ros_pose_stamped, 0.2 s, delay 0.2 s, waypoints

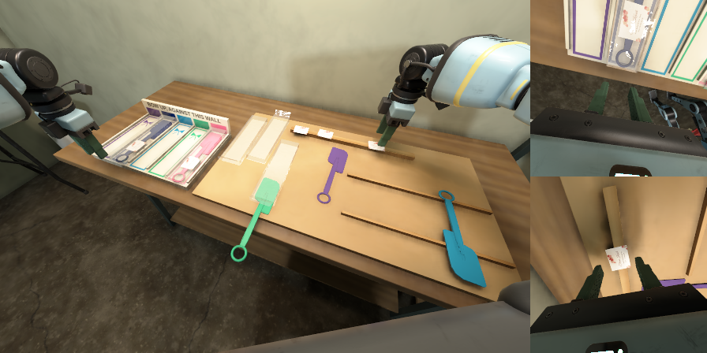R 654 -440 66, 0 1 -100, -90 44 0, 57. L 677 390 85, 0 0 -100, -49 -87 0, 36. Base. Head -8 49. Camera 218 -11 438, 65 -9 -75, -14 -99 0
right_pose: {position: {x: 0.6542, y: -0.4395, z: 0.0661}, orientation: {x: -0.530, y: 0.848, z: 0.003, w: 0.003}}
right_gripper: {position: 0.0569}
left_pose: {position: {x: 0.6771, y: 0.3896, z: 0.0851}, orientation: {x: 0.967, y: -0.255, z: 0.001, w: 0.002}}
left_gripper: {position: 0.0356}
base: {forward: 0.0000, left: 0.0000, turn_left: 0.000}
head: {pan: -0.141, tilt: 0.854}

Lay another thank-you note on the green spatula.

right_pose: {position: {x: 0.6537, y: -0.4403, z: 0.0620}, orientation: {x: -0.530, y: 0.848, z: 0.001, w: 0.003}}
left_pose: {position: {x: 0.6769, y: 0.3897, z: 0.0846}, orientation: {x: 0.967, y: -0.255, z: -0.003, w: 0.001}}
base: {forward: 0.0005, left: 0.0000, turn_left: 0.000}
